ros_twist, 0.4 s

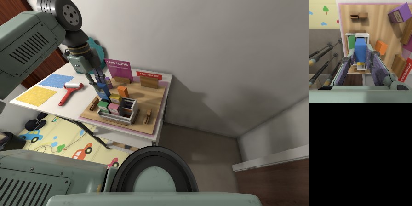R 588 245 192, 0 0 -100, 97 -26 0, 27. Base. Camera 232 0 501, 63 0 -78, 0 -100 0

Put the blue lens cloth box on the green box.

twist: {linear: {x: 0.000, y: -0.001, z: -0.103}, angular: {x: -0.02, y: 0.00, z: 0.02}}
gripper: {position: 0.025}
cmd_vel: {linear: {x: 0.000, y: 0.000}, angular: {z: 0.000}}
